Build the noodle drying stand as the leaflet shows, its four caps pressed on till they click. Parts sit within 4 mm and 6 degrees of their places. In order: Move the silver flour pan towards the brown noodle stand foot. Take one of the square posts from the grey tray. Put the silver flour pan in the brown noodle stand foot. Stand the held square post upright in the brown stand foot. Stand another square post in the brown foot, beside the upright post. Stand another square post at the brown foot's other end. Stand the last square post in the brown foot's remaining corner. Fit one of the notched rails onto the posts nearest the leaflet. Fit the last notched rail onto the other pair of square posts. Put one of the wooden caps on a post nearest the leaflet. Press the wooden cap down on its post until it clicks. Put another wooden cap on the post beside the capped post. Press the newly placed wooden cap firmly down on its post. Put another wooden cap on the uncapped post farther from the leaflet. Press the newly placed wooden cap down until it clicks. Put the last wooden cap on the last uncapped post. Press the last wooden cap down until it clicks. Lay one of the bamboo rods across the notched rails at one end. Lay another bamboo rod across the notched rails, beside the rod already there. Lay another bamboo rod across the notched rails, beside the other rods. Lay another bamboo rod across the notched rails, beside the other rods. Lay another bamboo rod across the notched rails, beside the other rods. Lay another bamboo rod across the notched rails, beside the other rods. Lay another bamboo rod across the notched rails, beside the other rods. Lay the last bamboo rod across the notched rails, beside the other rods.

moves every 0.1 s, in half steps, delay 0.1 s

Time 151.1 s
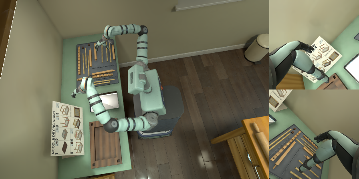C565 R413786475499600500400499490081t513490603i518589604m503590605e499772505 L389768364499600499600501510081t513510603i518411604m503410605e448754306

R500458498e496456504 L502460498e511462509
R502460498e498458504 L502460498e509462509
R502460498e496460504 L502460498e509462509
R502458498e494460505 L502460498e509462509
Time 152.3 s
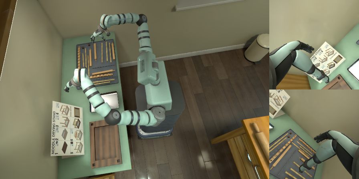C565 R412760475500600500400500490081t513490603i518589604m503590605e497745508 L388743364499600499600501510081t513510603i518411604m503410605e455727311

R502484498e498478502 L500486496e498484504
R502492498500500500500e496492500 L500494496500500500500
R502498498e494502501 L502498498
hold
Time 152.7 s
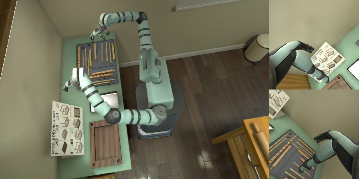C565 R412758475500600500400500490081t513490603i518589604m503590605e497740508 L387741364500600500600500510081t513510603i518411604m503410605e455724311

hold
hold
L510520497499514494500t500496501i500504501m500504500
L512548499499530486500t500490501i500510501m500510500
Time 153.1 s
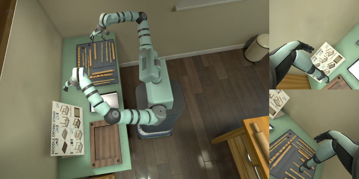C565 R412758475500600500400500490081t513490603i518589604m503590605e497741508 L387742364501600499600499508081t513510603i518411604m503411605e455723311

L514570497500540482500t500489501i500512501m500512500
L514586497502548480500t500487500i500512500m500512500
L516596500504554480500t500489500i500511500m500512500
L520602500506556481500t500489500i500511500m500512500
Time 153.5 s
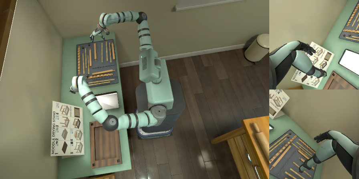C565 R412758475500600500400500490081t513490603i518589604m503590605e497741508 L390760364514599497596485475060t513497605i518425606m503424605e451734304

L522606502511558485500t500487500i500511500m500512500
L524610502515558488500t500488500i500511500m500512500
L524612500518556494500t500490500i500512500m500512500
L522614498522552498500t500490500i500506500m500505500
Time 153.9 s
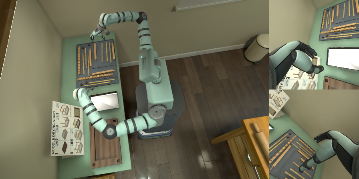C565 R412758475500600500400500490081t513490603i518589604m503590605e497740508 L395784365522597496574481435032t513483605i518439606m503439605e447754296

L522614498524548502500t500497500i500506500m500505500
L524614500525544508500t500496500m500503500
L526614499525538512500t500497499i500505499m500502499
L526614497526534516500t501488496i500509497m500505498
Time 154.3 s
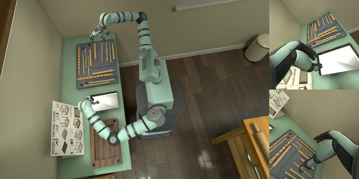C565 R412758475500600500400500490081t513490603i518589604m503590605e497740508 L399811365519598506546497411019t513477605i518446606m503445605e449779290

L526616497526530520500t500498500i500501500m500501500
L526616497526524521500t500501501i500497501
L526610497524518524500
L524604498519514526500
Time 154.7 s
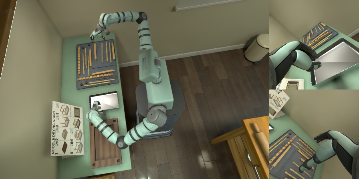C565 R412758475500600500400500490081t513490603i518589604m503590605e498740508 L404837366508597523525521405014t513474604i518448605m503447605e459804287

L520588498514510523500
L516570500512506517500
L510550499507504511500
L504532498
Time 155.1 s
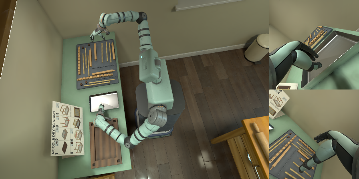C565 R412758475500600500400500490081t513490603i518589604m503590605e497740508 L408856366495594534515534407016t513475605i518446606m503446605e471821290

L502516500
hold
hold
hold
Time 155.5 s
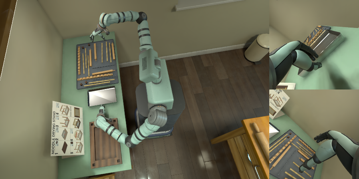C565 R412758475500600500400500490081t513490603i518589604m503590605e497741508 L407859366494594534514535407016t513475605i518446606m503446605e472823291

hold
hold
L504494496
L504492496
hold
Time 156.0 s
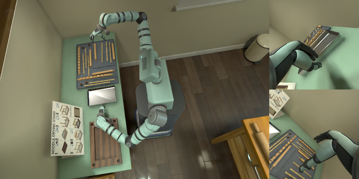C565 R412758475500600500400500490081t513490603i518589604m503590605e497741508 L408859366494594534514534407016t513475605i518446606m503446605e472823291

hold
L496494517
L487490535500498500500
L481488548
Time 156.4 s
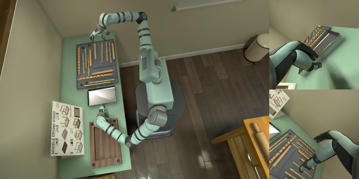C565 R412758475500600500400500490081t513490603i518589604m503590605e497741508 L407858368494594534514534407016t513475605i518446606m503446605e472823292

L477486555
L479486550
L484490540500500500500
L492506521
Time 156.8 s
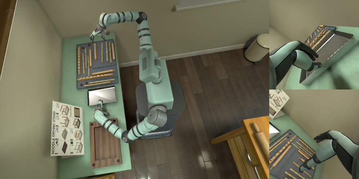C565 R412758475500600500400500490081t513490603i518589604m503590605e497741508 L402856379495594534515534407016t513475605i518446606m503446605e465821301

L501518506
L502514498
hold
hold
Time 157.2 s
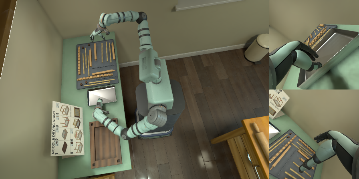C565 R412758475500600500400500490081t513490603i518589604m503590605e497741508 L401859382495594534515534407016t513475605i518446606m503446605e464821304

hold
L502506500498502500500
L500518500
L498524500498502500500
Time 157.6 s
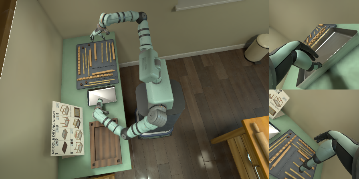C565 R412758475500600500400500490081t513490603i518589604m503590605e497741508 L401861382495594533514533407016t513475605i518446606m503446605e464821305

L500528498
L502528498
L502528498
L502524498
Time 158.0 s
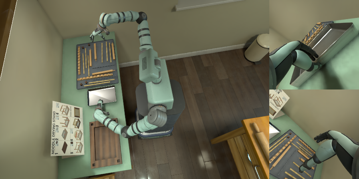C565 R412758475500600500400500490081t513490603i518589604m503590605e497741508 L400867382495594533513533406016t513475605i518446606m503446605e464823308

L504516500
L502508500
L502500498
hold
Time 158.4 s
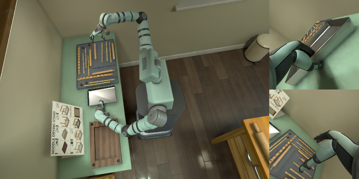C565 R412758475500600500400500490081t513490603i518589604m503590605e497741508 L400871382495594532513533406015t513474605i518446606m503446605e465824311

hold
Lt500497500i500504500m500503500
Lt500495500i500506500m500505500
Li500506500m500505500
Lt500495500i500507500m500505500
Lt499495500i500507500m500505500
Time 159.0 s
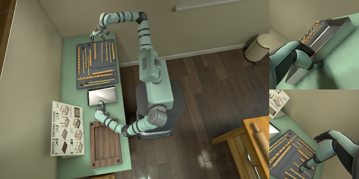C565 R412758475500600500400500490081t513490603i518589604m503590605e497741508 L400871382495594532513533406007t513470605i518451606m503450605e465824311

Lt499495500m500505500
Lt499500500i500503499m500505500
Lt502484493i499513494m500504497
Lt504469483i498522488m501508494
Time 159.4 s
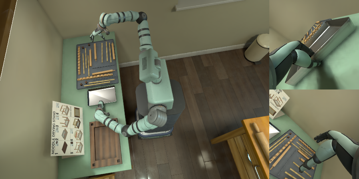C565 R412758475500600500400500490081t513490603i518589604m503590605e497741508 L400871382495595532513533406001t513469605i518454606m503455606e465824310

Lt507460473i497527484m501512492
Lt506462474
L502496498504500500500t506463476i497527484
L502494498506500501500
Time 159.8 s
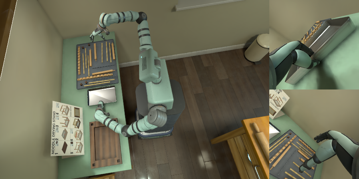C565 R412758475500600500400500490081t513490603i518589604m503590605e497741508 L400871382495595532513532406000t513465604i518456606m503455605e465824311

L502492498508500501500m501513492
L502488498508500501500
L504476498508500501500
L504462498508500501500
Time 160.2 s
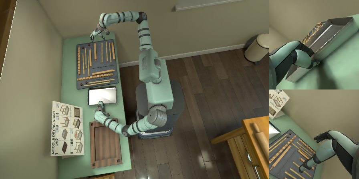C565 R412758475500600500400500490081t513490603i518589604m503590605e497741508 L400870382495593536513537408000t512466604i518457605m505455605e466824311

L504452498
L502446498t508463475
L502462498
Lt511464475i497524485m499516490
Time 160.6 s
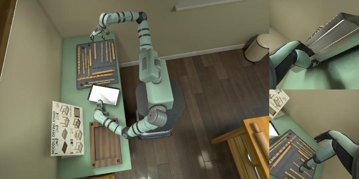C565 R412758475500600500400500490081t513490603i518589604m503590605e497740508 L400861382494592539513539409000t510465604i518459605m506454605e466823306

hold
Li497521487m499518489
L504492498t517465476i498519488
L509470485497494494500
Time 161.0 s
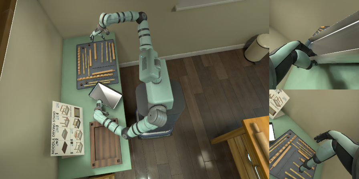C565 R412758475500600500400500490081t513490603i518589604m503590605e497741508 L400860382494592539513539409000t505464602i518462604m503452606e465823306

L513446469491488487500
L519426452484482481500t518465476i498518489m501520488
L524416441480476478500
L527418431476468476500
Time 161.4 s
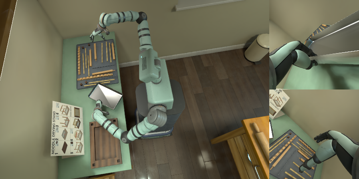C565 R412758475500600500400500490081t513490603i518589604m503590605e497740508 L403850376499595531524531408000t505464602i517462603m504452606e465818296

L531422425473462475500t519464475
L532432422474456477500
L532442422474452480500t519464475i498520487m502519488
L531456425477448486500
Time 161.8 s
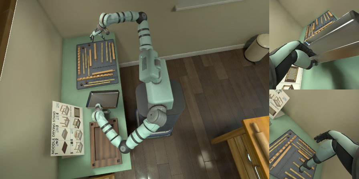C565 R412758475500600500400500490081t513490603i518589604m503590605e497740508 L409834359509599513553506416000t506464603i518460604m503452606e464802278

L531468425477444490500e519448454
L531480427479442494500
L529488429484442500500t518464474i498523486
L529498431486442505500
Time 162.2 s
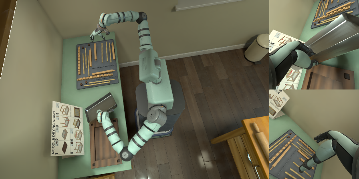C565 R412758475500600500400500490081t513490603i518589604m503590605e497741508 L416828343514599501583489446000t508464603i518459605m503453606e469790267

L529506433487440507500
L530514435489440511500
L528520435492442517500t519464474
L528528437492442521500
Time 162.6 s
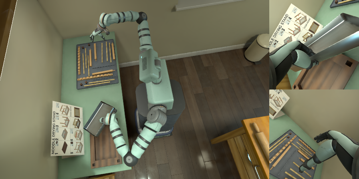C565 R412758475500600500400500490081t513490603i518589604m503590605e497741508 L422830328509600497599491489000t509464603i518459605m503453606e476785259

L528536439492442525500
L528542441495444529500
L528550441497446530500
L528560443497450532500
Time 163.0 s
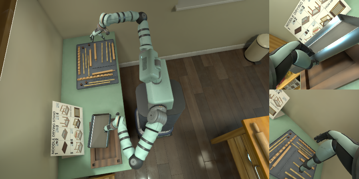C565 R412758475500600500400500490081t513490603i518589604m503590605e497741508 L427838314493600493594509532000t510465603i518458605m503453605e484790256

L527564449495454535500
L522560458497460532500
L519554466499470526500i498526484e548570519
L512546481497484514500e542560520
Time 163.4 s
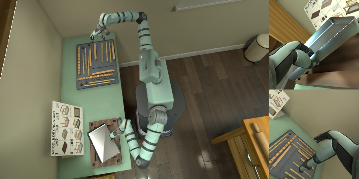C565 R412758475500600500400500490081t513490603i518589604m503590605e497741508 L432851303473595487574529561000t513465604i518457606m503455605e494804257

L505536493t509464475i498528483m501513491e526540518
L504520498498498502500t499470480i498528482m500505496
Lt487484490i498518488m500497503
Lt488500503i499502499
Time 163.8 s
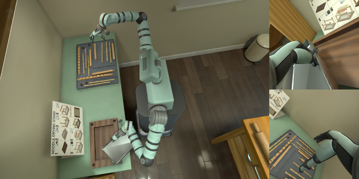C565 R412758475500600500400500490081t513490603i518589604m503590605e497741508 L433860301468593484567534566000t530437586i516478594m504469595e500813260

L500498500t489499502m500498503
Lt490498500m500500501
L500502498t490496498i500503498m500501500
L500504498m500502499
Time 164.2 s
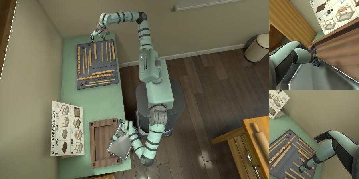C565 R412758475500600500400500490081t513490603i518589604m503590605e497741508 L433860301468593484567534566000t529439589i515477595m504466599e500813260

L496506500i500504497
L490508501498500500500
L486506503
L482504504t489496498
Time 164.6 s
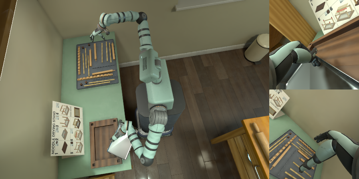C565 R412758475500600500400500490081t513490603i518589604m503590605e497741508 L431861301468593483567535566000t530438589i516477595m504468598e499814261

L478502502
L478500502
L488500501t488498500i499503498m500499501
Lt487503504i500499501m500497502
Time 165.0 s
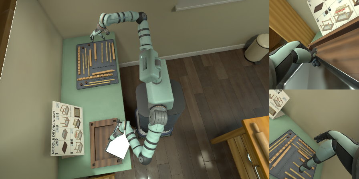C565 R412758475500600500400500490081t513490603i518589604m503590605e497741508 L427862302468593483567535566000t530438589i516477595m504468598e496815263

Lt486509508i500495504m500495504
Lt487506506i500497502m500496502
L500500500t487500502i500502499m500501500
L496500498t486504505i501499501m500501500
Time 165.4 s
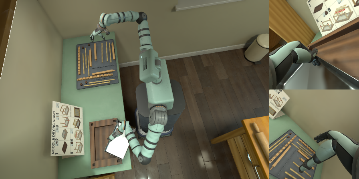C565 R412758475500600500400500490081t513490603i518589604m503590605e497741508 L426862302467593483567535566000t530440591i515474598m504464601e496815263

L490500497t487500502i501500500m500502499
L481498496t486505505i500498501m500499501
L473498495t485510508i500495503m500497502e478492504
L467498495t486505505i500498502m500499501e474490505
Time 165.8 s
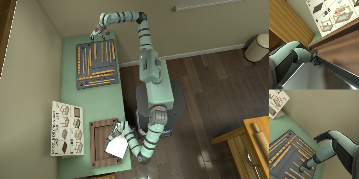C565 R412758475500600500400500490081t513490603i518589604m503590605e497741508 L424862301468593483567535566000t530441592i516473598m504465601e494814263

L465498493t483518510i501488506m499495503e477492506
L467498493t483519509i501488505e479492506
L469496495t483519509m499496503
L475496494t483515507i501490504m500498501
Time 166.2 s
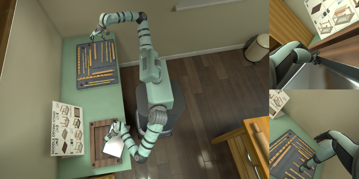C565 R412758475500600500400500490081t513490603i518589604m503590605e497741508 L416863300468593483567535566000t530446596i516470601m504461604e489812265

L481496496t485504503i500496502m501503498
L490498497
L498498498t486503503i500497502
hold
